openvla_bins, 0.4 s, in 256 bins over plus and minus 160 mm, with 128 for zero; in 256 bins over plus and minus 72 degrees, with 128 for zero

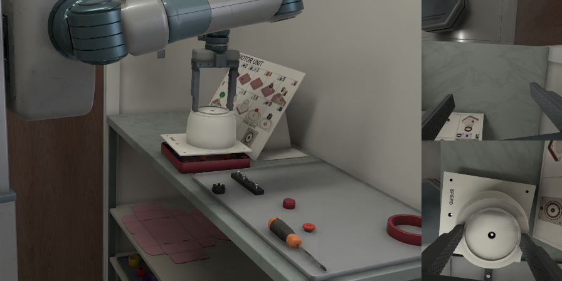R 6 -98 1705, -6 96 28, 93 -5 36, 97. L -204 -300 1990, -5 96 28, -59 -26 76, 128. Base. Camera 554, 5 -96 -28

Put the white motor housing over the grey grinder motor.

128 136 131 128 128 128 173 128 128 128 128 128 128 255 128 128 128
